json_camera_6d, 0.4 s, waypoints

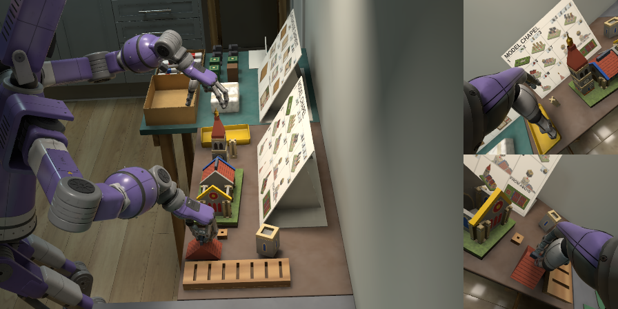R -78 220 1638, 7 82 57, 100 -2 -9, 5, tips 14 36 125, 24 55 126, 4 55 125, -10 34 65. L -81 -162 1930, 7 82 57, -98 -5 19, 96, tips 15 12 123, 23 -106 124, 6 -106 125, -10 -40 66. Base. Camera 1166, -7 -82 -57
{"right": {"position": [-0.078, 0.220, 1.638], "rotation": [0.063, -0.575, 0.816, 0.996, -0.018, -0.089], "gripper": 0.005, "thumb": [0.014, 0.036, 0.125], "index": [0.024, 0.055, 0.126], "middle": [0.004, 0.055, 0.125], "ring": [-0.010, 0.034, 0.065]}, "left": {"position": [-0.081, -0.162, 1.930], "rotation": [-0.189, 0.571, -0.799, -0.980, -0.053, 0.193], "gripper": 0.096, "thumb": [0.015, 0.012, 0.123], "index": [0.023, -0.106, 0.124], "middle": [0.006, -0.106, 0.125], "ring": [-0.010, -0.040, 0.066]}, "base": [0.000, 0.000, 0.000]}

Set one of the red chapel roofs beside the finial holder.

{"right": {"position": [-0.079, 0.214, 1.634], "rotation": [0.063, -0.575, 0.816, 0.996, -0.016, -0.089], "gripper": 0.014, "thumb": [0.015, 0.030, 0.124], "index": [0.024, 0.063, 0.126], "middle": [0.004, 0.062, 0.125], "ring": [-0.010, 0.035, 0.066]}, "left": {"position": [-0.081, -0.162, 1.931], "rotation": [-0.189, 0.571, -0.799, -0.980, -0.053, 0.193], "gripper": 0.096, "thumb": [0.015, 0.012, 0.123], "index": [0.023, -0.106, 0.124], "middle": [0.005, -0.106, 0.125], "ring": [-0.010, -0.040, 0.066]}, "base": [0.000, 0.000, 0.000]}
